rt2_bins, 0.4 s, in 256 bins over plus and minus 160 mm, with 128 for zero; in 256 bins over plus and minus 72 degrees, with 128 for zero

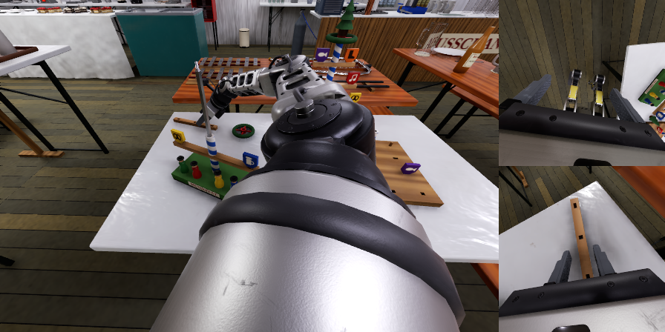R 489 -657 36, 67 1 -74, 1 -100 0, 42. L 385 120 354, 0 0 -100, 0 -100 0, 110. Base. Head -70 45. Camera 68 -76 450, 24 -66 -71, -94 -34 0

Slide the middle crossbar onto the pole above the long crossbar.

0 139 128 116 128 129 128 159 128 128 128 128 128 128 0 128 128 128 128 128
